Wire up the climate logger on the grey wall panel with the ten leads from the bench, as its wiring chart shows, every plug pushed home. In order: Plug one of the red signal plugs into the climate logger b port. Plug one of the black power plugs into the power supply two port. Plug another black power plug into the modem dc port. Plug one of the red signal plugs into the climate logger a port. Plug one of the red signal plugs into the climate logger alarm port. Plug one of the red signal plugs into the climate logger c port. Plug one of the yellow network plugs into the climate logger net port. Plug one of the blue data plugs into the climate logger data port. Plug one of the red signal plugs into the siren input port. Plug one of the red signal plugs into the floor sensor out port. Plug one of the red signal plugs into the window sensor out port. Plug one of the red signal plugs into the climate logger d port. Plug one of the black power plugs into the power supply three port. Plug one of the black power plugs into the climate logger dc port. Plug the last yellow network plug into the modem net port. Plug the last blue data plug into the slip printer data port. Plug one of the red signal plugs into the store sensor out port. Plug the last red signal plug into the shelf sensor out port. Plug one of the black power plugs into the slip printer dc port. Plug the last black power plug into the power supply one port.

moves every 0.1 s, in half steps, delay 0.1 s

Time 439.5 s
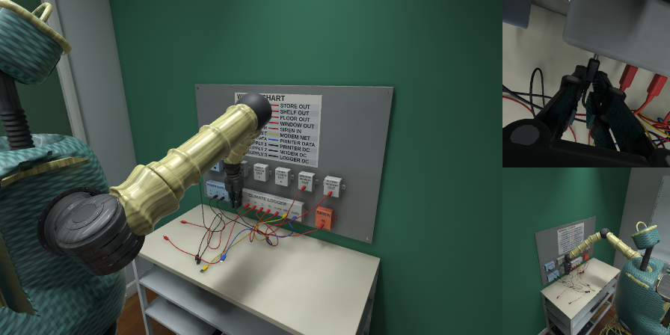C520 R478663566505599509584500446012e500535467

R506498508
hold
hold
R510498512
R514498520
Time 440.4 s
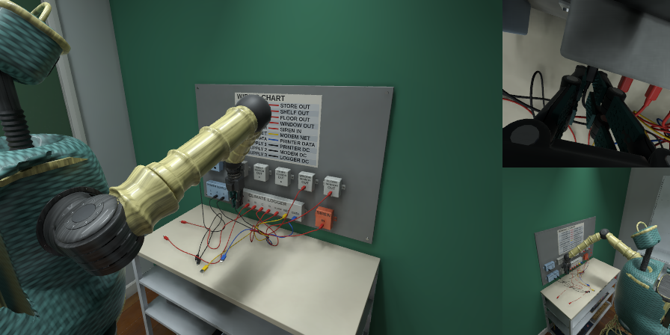C520 R479663567505600508584500446012e500536467

hold
R503498500
hold
hold
R503498500502502499510
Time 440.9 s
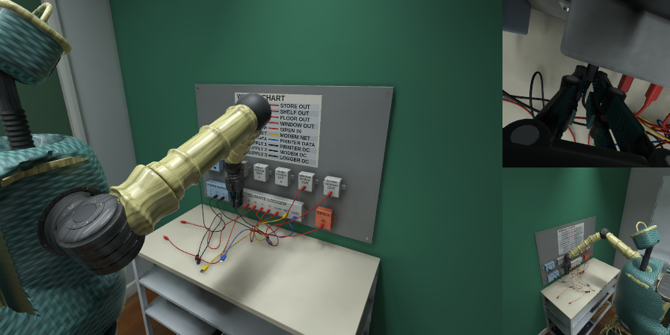C520 R479663567505599510584501446012e500535467

hold
hold
hold
hold
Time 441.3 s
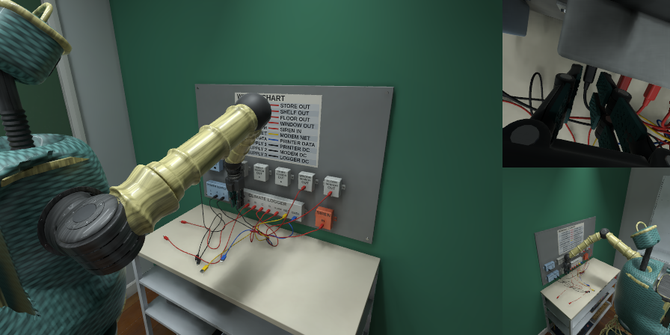C520 R479663567506599510584501445022e499535467

hold
hold
hold
R496494495
